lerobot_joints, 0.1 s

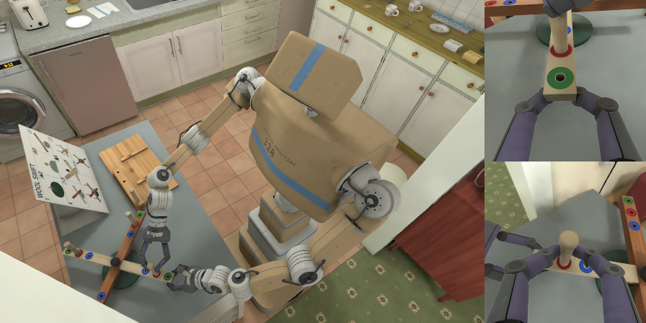R joints 50 7 -40 57 -42 -26 126, 598 -24 127, 52 57 -64, 75 -66 3, 10, tips 0 -12 146, 0 15 146. L joints 36 2 -35 49 -27 -16 107, 569 7 37, 57 -60 -56, -73 -69 0, 0, tips 0 5 146, 0 -6 147. Torso joints 610. Base. Camera 521 375 1100, -35 -49 -80, -82 57 1
{"right_j1.pos": 50.4, "right_j2.pos": 7.1, "right_j3.pos": -40.2, "right_j4.pos": 56.8, "right_j5.pos": -42.5, "right_j6.pos": -26.1, "right_j7.pos": 125.9, "right_grip.pos": 8, "right_thumb_x.pos": 0.0, "right_thumb_y.pos": -12.2, "right_thumb_z.pos": 145.5, "right_index_x.pos": 0.0, "right_index_y.pos": 14.6, "right_index_z.pos": 145.9, "left_j1.pos": 36.4, "left_j2.pos": 1.7, "left_j3.pos": -35.3, "left_j4.pos": 49.4, "left_j5.pos": -26.7, "left_j6.pos": -16.3, "left_j7.pos": 106.8, "left_grip.pos": 0, "left_thumb_x.pos": 0.0, "left_thumb_y.pos": 5.0, "left_thumb_z.pos": 145.8, "left_index_x.pos": 0.0, "left_index_y.pos": -5.8, "left_index_z.pos": 146.6, "t1.pos": 610.5, "forward.pos": 0.0, "left.pos": 0.0, "turn_left.pos": 0.0}

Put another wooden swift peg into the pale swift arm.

{"right_j1.pos": 50.0, "right_j2.pos": 6.7, "right_j3.pos": -40.7, "right_j4.pos": 55.2, "right_j5.pos": -41.4, "right_j6.pos": -25.2, "right_j7.pos": 124.6, "right_grip.pos": 0, "right_thumb_x.pos": 0.0, "right_thumb_y.pos": 12.3, "right_thumb_z.pos": 132.5, "right_index_x.pos": 0.0, "right_index_y.pos": -21.9, "right_index_z.pos": 123.3, "left_j1.pos": 36.3, "left_j2.pos": 1.9, "left_j3.pos": -35.2, "left_j4.pos": 50.3, "left_j5.pos": -26.8, "left_j6.pos": -16.8, "left_j7.pos": 107.1, "left_grip.pos": 0, "left_thumb_x.pos": 0.0, "left_thumb_y.pos": -16.5, "left_thumb_z.pos": 132.9, "left_index_x.pos": 0.0, "left_index_y.pos": 26.2, "left_index_z.pos": 126.1, "t1.pos": 610.4, "forward.pos": 0.0, "left.pos": 0.0, "turn_left.pos": 0.0}
